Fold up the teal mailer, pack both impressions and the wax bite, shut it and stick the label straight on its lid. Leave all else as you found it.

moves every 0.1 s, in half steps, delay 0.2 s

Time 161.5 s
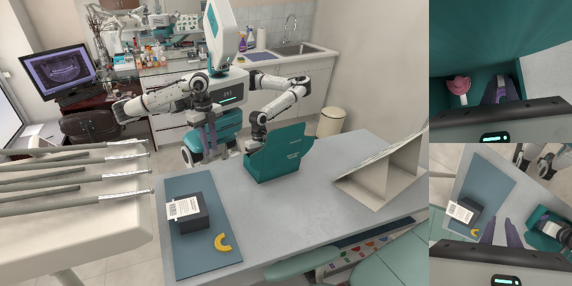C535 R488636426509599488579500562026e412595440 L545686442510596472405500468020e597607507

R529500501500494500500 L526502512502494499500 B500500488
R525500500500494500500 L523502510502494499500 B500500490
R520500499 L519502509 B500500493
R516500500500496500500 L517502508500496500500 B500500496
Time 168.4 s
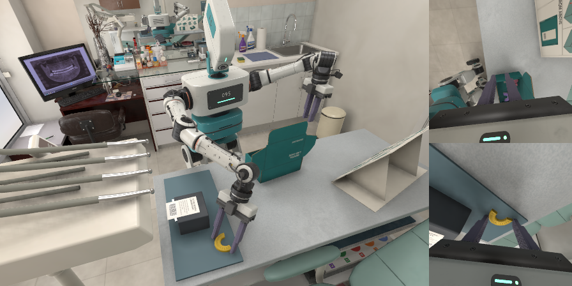C535 R496684358468587464574500433068e464615434 L600636480491600498536501407027e622592551

hold
R500494500
R500466500
R500446500500500500497
R500460500 L500498500500498500500
L500500500
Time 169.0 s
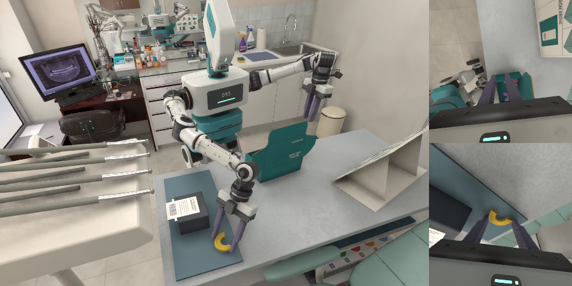C535 R495682358467587464574500433068e464613434 L600636480491600498536501407027e622592551

R500500500
hold
R501490502
R504452509
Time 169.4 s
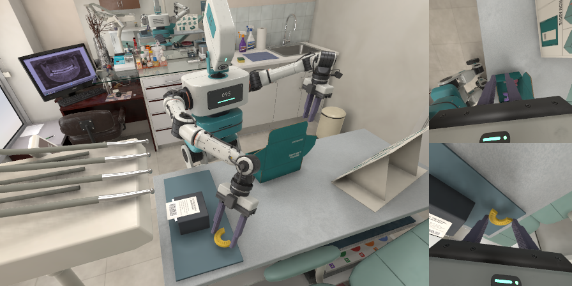C535 R496676358468588464574500433068e463611434 L600636480491600498536501407027e622592551

R512420522500496500500e490452503
R524428545500482500500e461440502
R534456565500468500500e439452497
R534476580500458500500e429462498
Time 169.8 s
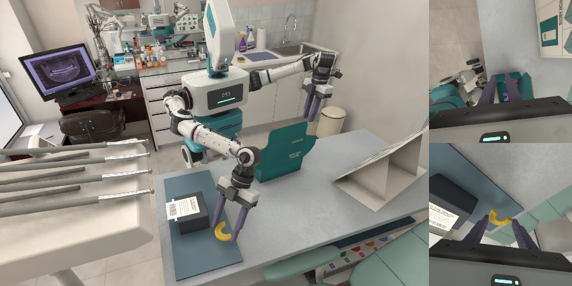C535 R497666360468587463575500434068e462605434 L600636480491600498536501407027e622592551

R531486595502452499500
R522492606502450501500
R514496608502450501500
R510498609502450499500
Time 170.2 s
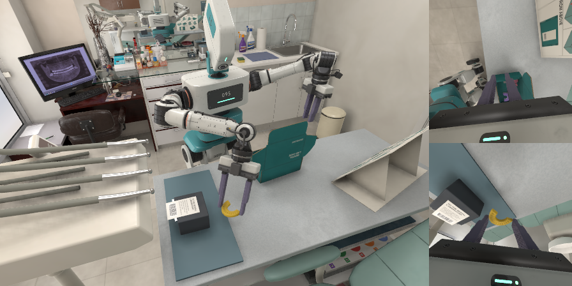C535 R504659377480587455591500459068e447596434 L600636480491600498536501407027e622592551

R510498609502450499500
R510498609502450501500e453488510
R511498611502450501500
R511500613502450499500
